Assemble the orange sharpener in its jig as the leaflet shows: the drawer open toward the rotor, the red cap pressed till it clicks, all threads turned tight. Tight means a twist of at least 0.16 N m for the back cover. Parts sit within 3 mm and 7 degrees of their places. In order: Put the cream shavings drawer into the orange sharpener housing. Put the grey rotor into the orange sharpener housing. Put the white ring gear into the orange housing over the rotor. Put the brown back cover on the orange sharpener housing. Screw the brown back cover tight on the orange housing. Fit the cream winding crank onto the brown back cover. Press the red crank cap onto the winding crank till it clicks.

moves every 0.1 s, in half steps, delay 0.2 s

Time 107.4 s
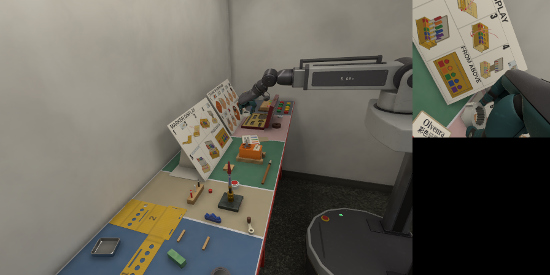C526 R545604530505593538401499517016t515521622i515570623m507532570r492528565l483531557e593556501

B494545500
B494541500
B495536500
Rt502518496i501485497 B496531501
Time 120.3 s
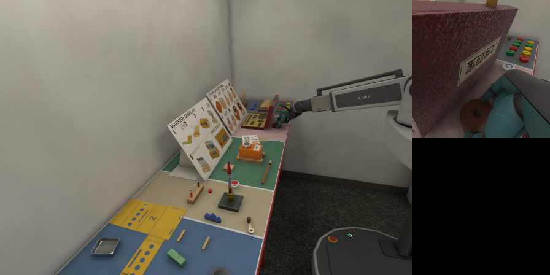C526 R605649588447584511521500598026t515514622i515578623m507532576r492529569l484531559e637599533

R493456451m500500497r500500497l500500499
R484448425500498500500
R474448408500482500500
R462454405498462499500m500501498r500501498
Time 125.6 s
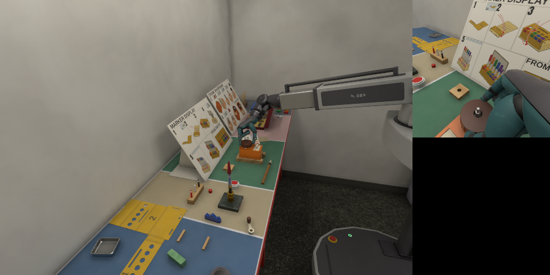C526 R541631501492583446401500514027t514514622i515578623m507532570r492529564l483531556e592584509

R507502497502568501500
R507500497502560501500
R502500497502538501500
hold
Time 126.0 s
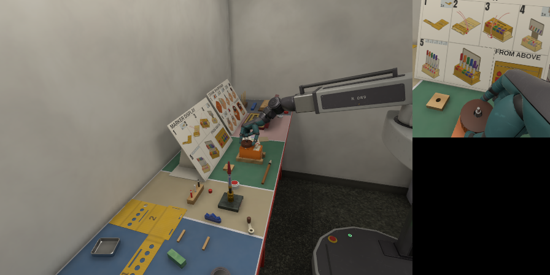C526 R542631501468583455419500558027t514514622i515578623m507532570r492529564l483531556e601584492

hold
hold
hold
hold
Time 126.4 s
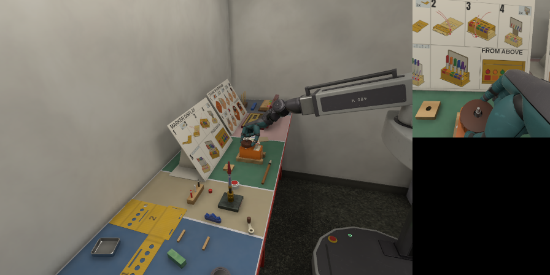C526 R542631500463584460426499567027t514514622i515578623m507532570r492529564l483531556e602584490

R499504502
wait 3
R497502500499502502500t500508499i502491500r500500499
Rt499500500i500501500r500499500
R499504502496500502500t500499500r499500500
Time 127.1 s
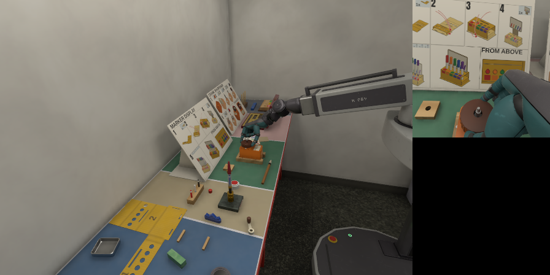C526 R542631500463584460426499567027t515514622i515578623m507532570r492529564l483531556e602584490

Rt500499500r500501500
R497502500500500500500t500499500i500499500r500501500
R498498499t500499500i500501500r500500499
R500490500501500498500t500495500i500505500m500500501r500499500
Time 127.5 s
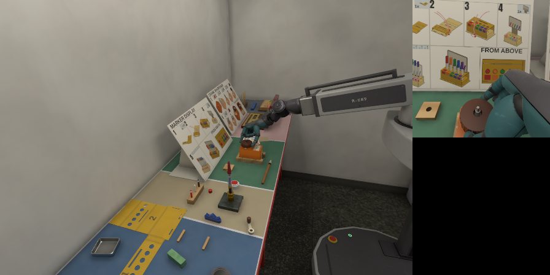C526 R542631501461582458426500568029t515512622i515581623m507532570r492529565l483531556e602585490

R500480500504498498500t500493499i500509499m500501508r499501506l500500502
R497474500507482493500t500495500i500507499m500501511r499501507l500500508
R494470501514462488500i500503500m499503512l500499509
R492472501523436484500m499503509r500501503l499501510
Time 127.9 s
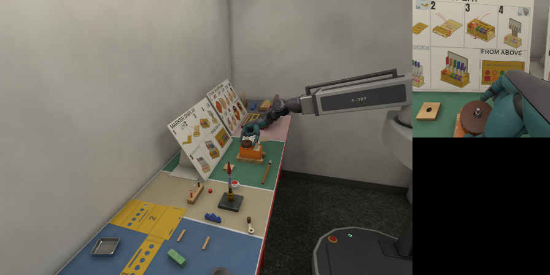C526 R542629500463583459426499567036t515508622i515586623m507532572r492528566l483531557e602582490

R490474498533414484500r500501503
R489478495541400487500m500501503r500501503
R492482494546392490500m500501502r500501503
R496486492549390500500r500501503l501501502
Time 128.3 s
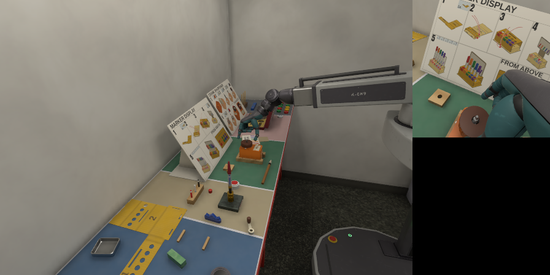C526 R541623500493594466402500522042t515506622i515589622m506536585r492530575l482531568e590572500

R499490492543390508500
R500494493528390509500l500501502
R500500497511390505500
R498502499502390501500
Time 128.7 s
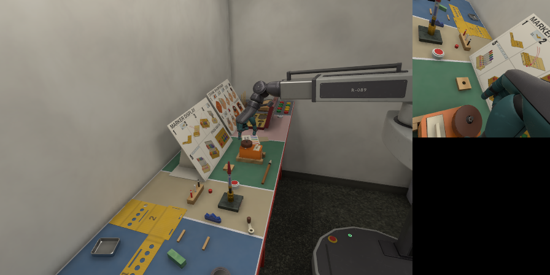C526 R541620500506600497411504455042t515506622i515589622m506536586r492532578l482532570e581567502

R498502499498392499500
R500500500498396499500
R500500500500406497500
R498500499500420497500
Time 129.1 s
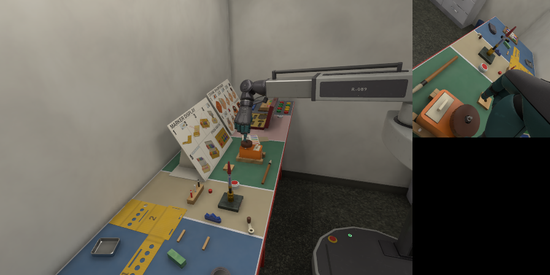C526 R541620499500600506480506402042t515506622i515589622m506536586r492532578l482532571e562566510

R498500499500436497500
R500500500500464497500
R499502502
hold
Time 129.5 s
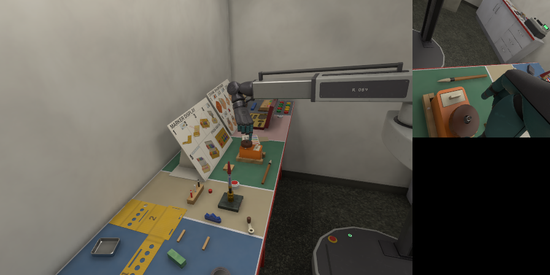C526 R541620499498600505532506406042t515506622i515589622m506536586r492532578l482532571e551566509

R497500500500500500500
hold
R500500500t500499500i501503500m500502504
Rt500494501i504507499m499510519
Rt500488500i507512498m498536533
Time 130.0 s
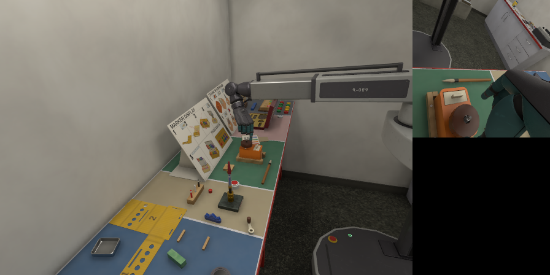C526 R541620499498600505535505406042t515506622i515589622m506536587r492532578l482532571e550566509

Rt500487499i507512497m500556530
Rt500490499m501549517
Rm501531503
Rm501517499
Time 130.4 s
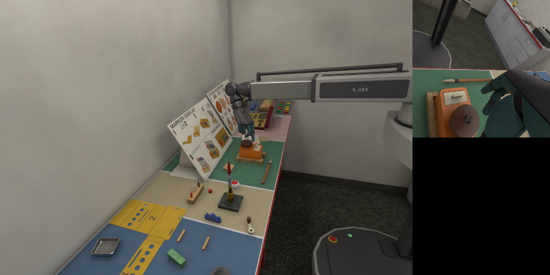C526 R542620499498600505534505406083t515493622i522602620m505580622r492532578l482532571e550566508

hold
Rt500502500i500499501m500498500
R499504502500498500500t500506500i500495501m500491500
R499512502500494500500t500509500i500492502m500488500
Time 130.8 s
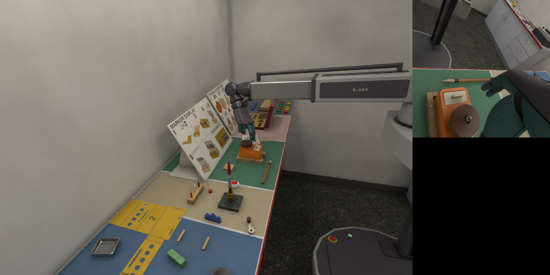C526 R541620499498600505534505406093t515490622i523604619m506604623r492532578l482532571e550566508

R499520502500490500500t500510500i500491503m500495500
R499528502500486500500t500505500i500493502m500496500
R500530503500484500500t500505500i500494501
R500530503500484500500t500501500i500496501m500499500
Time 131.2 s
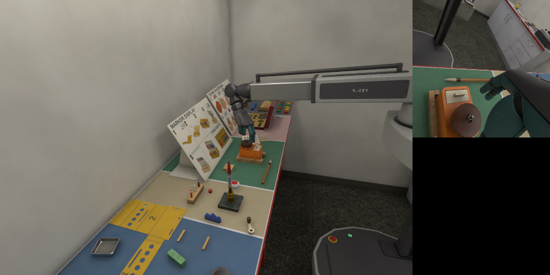C526 R541623499498600505539505408079t515500622i523595622m506593623r492532578l482532571e549570508

R499524502500488500500t500507500i500495501m500496500r500499498l501500499
R499520502500492500500t500501500i501500500m500499500r500500499l501500500
R500514500500494500500t500503500i500499500m500498500
R500508500t500499500i500502500m500501500
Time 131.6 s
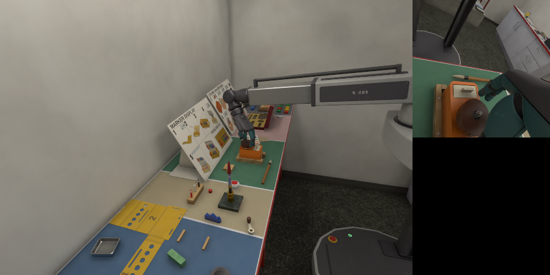C526 R541629500497600505548505413070t515505622i523588623m506590623r492531578l482532570e547575507

hold
R500502503
hold
hold
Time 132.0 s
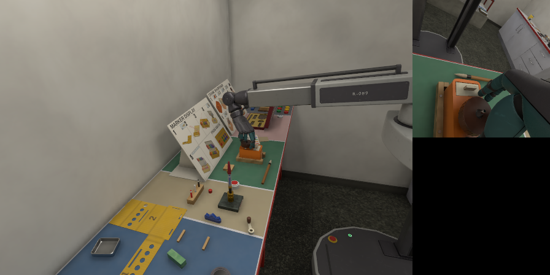C526 R541631499497600505550505414071t515505622i524590623m506590623r492532578l482532570e547576507

hold
hold
R500498500
hold
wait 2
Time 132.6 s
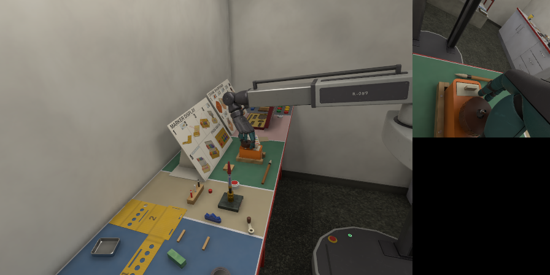C526 R542631500497600505550505414071t515504622i524590623m506590623r492532578l482532570e547575507

Rt500504500i500497500m500496500
Rt500507500i500494500m500493500
Rt500510500i500491500m500490500
Rt500509500m500495500
Ri500494500m500495500
Rt500497500i500498500m500499500
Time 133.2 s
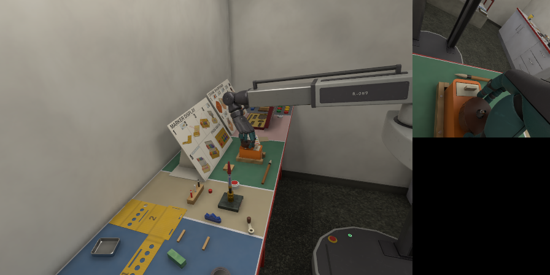C526 R542631500497600505550505414054t515513622i523582623m506582623r492532578l482532570e547575507

Rt501505499i500495500m500495499r500499497l501500498
Rt501514498i499492500m500492498r500499496l501499496
Rt501517497i499490500m500491498r500499496
Rt501519497i499486499m500487498r500499496l502499496
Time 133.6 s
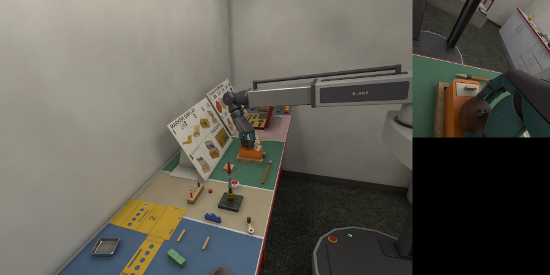C526 R542631500497600505550505414051t515514622i524579623m506580623r492531576l482532568e547575507

Rt501520496r500499496l502500496
Rr500499496l501500496
Rt501518496i499489499m500490498r500499496l501499496
R499500502500518500500t501520496m500489498r500499496l500499496
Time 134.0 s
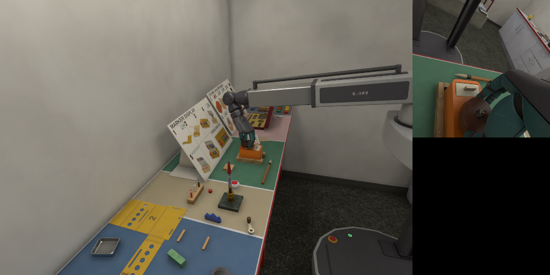C526 R542631500497600505550505414049t515514622i524578623m506578623r492530572l484531563e547575507

R499500502500548500500m500489497r500499496
R499500502500580500500t502521495i499488498r500499496l500500498
R499500502500606500500r500500496l501501498
R498500503499618502500r500500496
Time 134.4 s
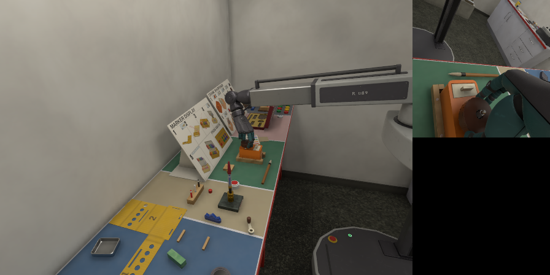C526 R541631500499600506521506402049t514514622i524577623m506578623r492529567l483530559e553575510

R498500503499620502500
R499500502500620503500
R499500502500622503500
R500500503500620503500
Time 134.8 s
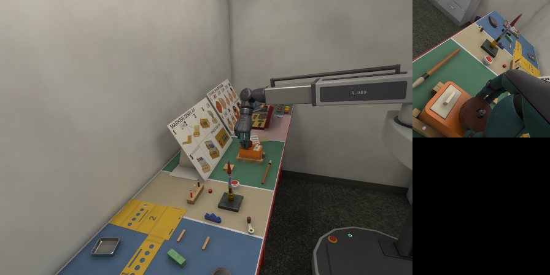C526 R541631500504600504439506421049t515515622i525578623m506579623r492529565l484531557e573575508

R500500503502622501500
R500500503502618501500
R500500503502614501500
R500500503502608501500
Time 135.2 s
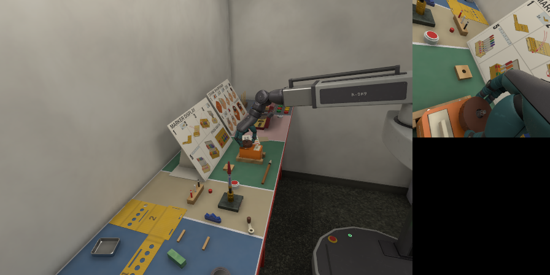C526 R541631500507600499400507497049t515515622i525578623m506579623r492529565l484531557e586575492

R499500502502606501500
R500500500502606501500
R500500500503612500500
R502500501504618498500t503519496i497487499r499500498
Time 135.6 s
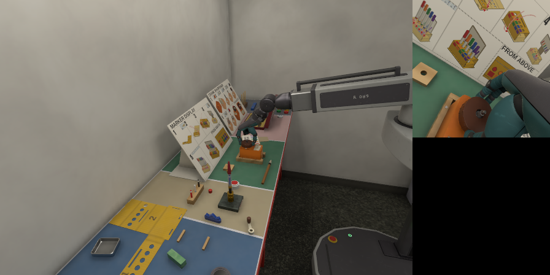C526 R542631500504600495427507568049t515515622i525578623m506579623r492529565l484531557e584574476

R500500503504620498500
R500500500501622498500
R500500500501622498500
R500500500500622497500
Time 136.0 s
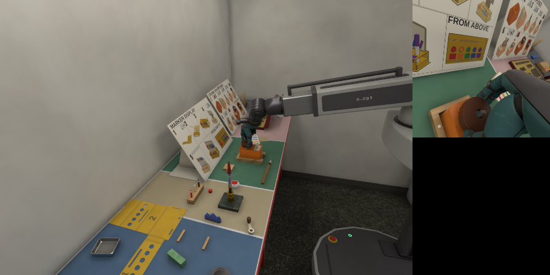C526 R542631500499600494504506600049t517515622i524578623m506579623r492529565l483531557e568575468

R500500500500620497500t500520496l500500501
R500500500500620497500
R498500499500618497500
R498500499497606498500
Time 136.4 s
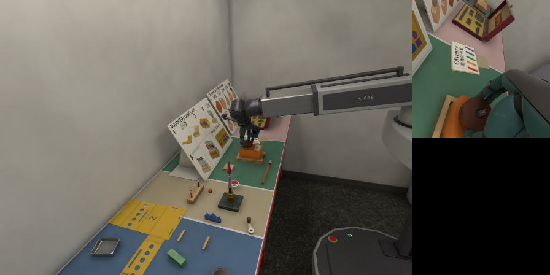C526 R542631500495600498580506559049t516514622i523578623m506578623r492529564l483531557e548575474

R498500499497566498500
R500500500498526499500
R500500500498506499500
hold
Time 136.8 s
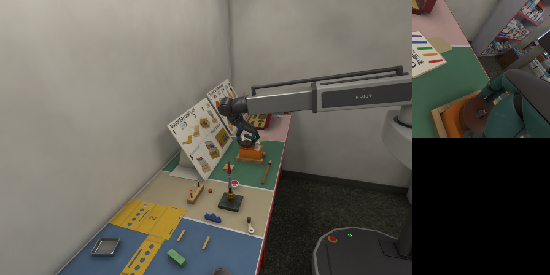C526 R542631500495600500599505513049t515514622i523578623m506578623r492529564l483531557e541576484

R499500502t501515497i499491499m500492498
R499500502500498500500t500505500i500497500m500497500r500500499l501500500
R499500502500496500500t500499500i500501500m500501500r500500501l500499500
Rr499500500l500500501
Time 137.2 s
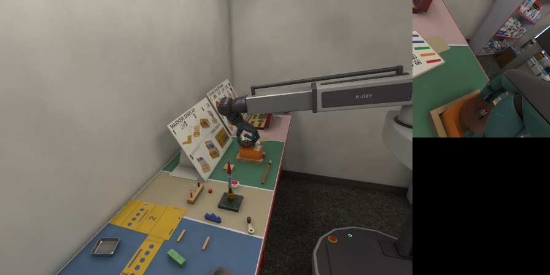C526 R542631500495600500599505513050t515514622i524578623m506579623r492529564l483531557e540576484

R499500502500492500500t500499500i500501500m500501500r500500499l500500501
R499498502500468500500i500501500m500501500r500500499l500501500
R499494502500440500500t500497500i500503500m500503500
R500492500500412500500t500494499i500507500m500506500r500500503l501500504
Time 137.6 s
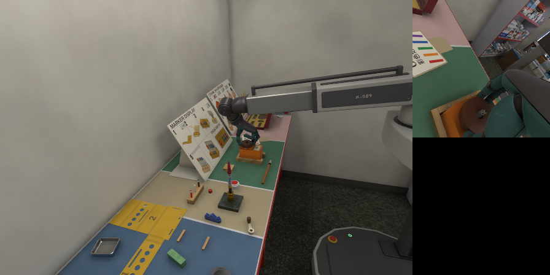C526 R542631500495600499597505523054t516512622i524580623m506580623r492528565l482531557e541575482

R500492500500396500500t500496499i500506500r500499505l500500505
R500496503502388501500t499499500r500502509l500500509
R499498502502386501500l500500507
R499498502502384501500r500501504l500501507
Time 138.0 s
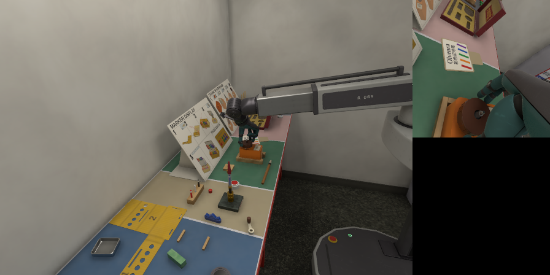C526 R542630500497600495559506581064t515507622i524587623m506586623r492528570l482531562e553574471

R499498502502386501500r500501503l500502506
R500500500502386501500r499501503l500501502
R498500499500388503500l500501502
R497500500500386503500l500500502
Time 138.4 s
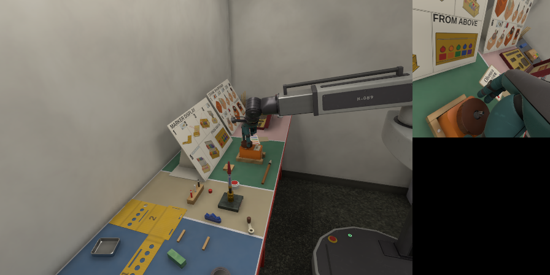C526 R542630500503600494479506598064t515508622i524587623m506586623r492531577l482532569e573573468

R499498502500390503500
R499498502500394503500
R499500502499394502500
R498500503499388502500
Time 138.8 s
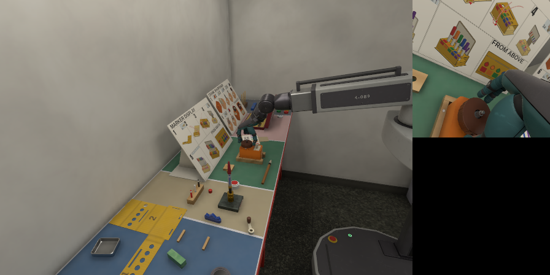C526 R542629500506600498415507553064t515508622i524587623m506586623r491531578l481532570e586573478

R498500503498386503500
R497500500496386502500
R498500499497386500500
R498500499497386500500
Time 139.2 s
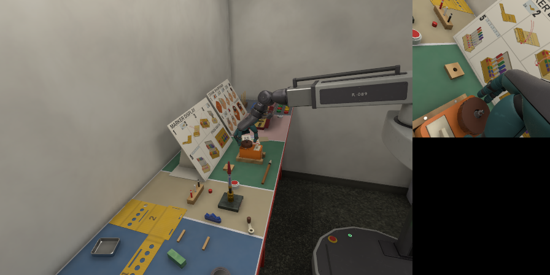C526 R542630500506600503404506474064t515508622i524587623m506586623r491531578l481532570e584574496

R498500499497386500500
R500500500497386498500
R500500500498386496500
R499502502500386497500
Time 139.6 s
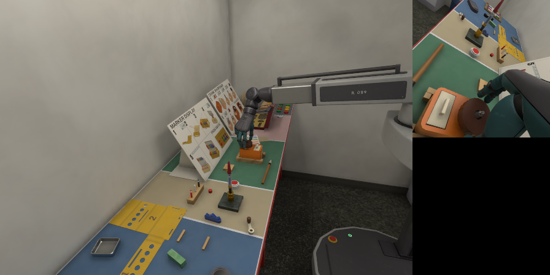C526 R542630499502600506455506411064t515508622i524587623m506586623r491531578l481532570e570574509

R500504500498386499500
R500506500500402497500
R500506500500418497500
R500504500500450497500
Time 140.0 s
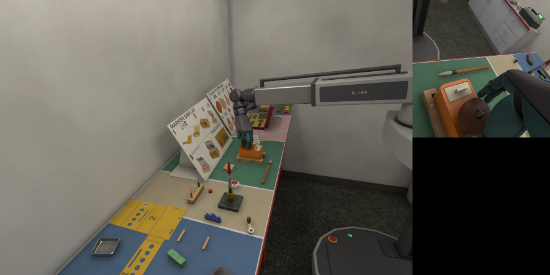C526 R542630500497600506531506405064t515508622i524587623m506586623r491531578l481532570e552575509

R498502499500480497500
R500500500500496497500
hold
R499500502t500501500m500499500
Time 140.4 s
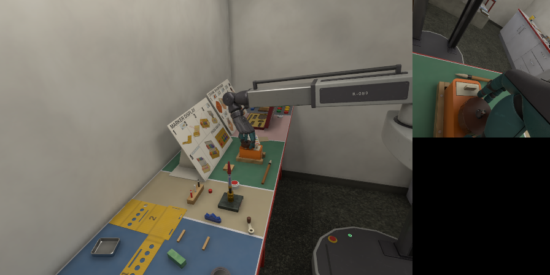C526 R542631499497600504552505415064t515508622i524587623m506586623r491531578l481532570e547576507

Rt500505500i500496500m500496500
Rm500495500
Rt500504500i500496500m500495500
Ri500497500m500495500
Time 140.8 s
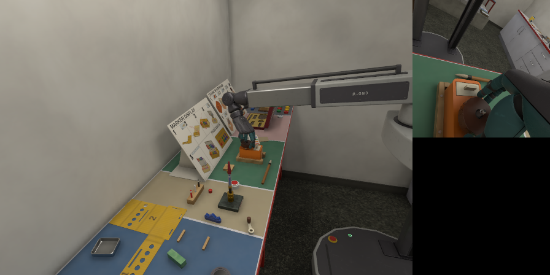C526 R542631499498600504552505415057t515511622i524584623m506583623r491531578l481532570e546576507

Rt500497500i500496500
Rm501500500
Rt500502500i500501500m500498500
Rt501512499i500498500m500495499r500499497l501500498
Rt501520497i499493500m500490498r501499496l502499496
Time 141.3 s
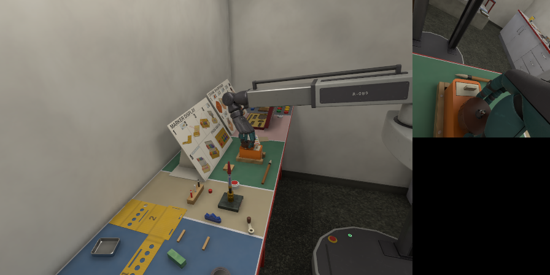C526 R542631499498600504552505415055t515510622i524580623m506580623r491531578l481532570e546576507

Rt501521495i499491499m500489497r501499496
Rt501521496i499490499m500487497r500499496l502500496
Rr500499496l502500496
Rr500499496l501500496
Rt501520496i499492499r500499496l501499496
